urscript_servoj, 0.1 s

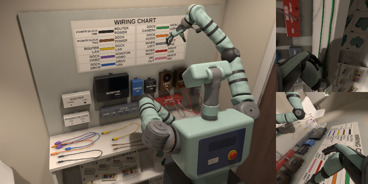R joints 141 44 -69 50 144 -116 -1, 534 -83 606, 44 -29 -85, 27 94 -18, 81, tips 13 -10 103, 18 89 104, 3 90 105. L joints 102 11 -115 104 96 -121 148, 420 52 1, 9 62 -78, -100 9 -4, 13, tips 13 -22 90, 14 -57 91, 5 -37 62. Torso joints 205. Base. Camera -506 530 921, 82 -30 -48, -34 -94 1
servoj([2.4607, 0.7632, -1.1973, 0.8660, 2.5204, -2.0275, -0.0235]) # right
rq_move(0) # right
set_thumb([0.013, -0.010, 0.103]) # right
set_index([0.018, 0.089, 0.104]) # right
set_middle([0.003, 0.090, 0.105]) # right
servoj([1.7746, 0.1999, -2.0078, 1.8073, 1.6734, -2.1204, 2.5895]) # left
rq_move(215) # left
set_thumb([0.013, -0.022, 0.090]) # left
set_index([0.014, -0.057, 0.091]) # left
set_middle([0.005, -0.037, 0.062]) # left
set_torso([0.205])
set_base([0.000, 0.000, 0.0000])

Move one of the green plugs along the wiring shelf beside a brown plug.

servoj([2.4613, 0.7616, -1.1972, 0.8625, 2.5205, -2.0283, -0.0249]) # right
servoj([1.7717, 0.1994, -2.0100, 1.8043, 1.6707, -2.1194, 2.5879]) # left
rq_move(231) # left
set_thumb([0.015, -0.026, 0.090]) # left
set_index([0.015, -0.052, 0.091]) # left
set_base([0.000, 0.000, -0.0001])
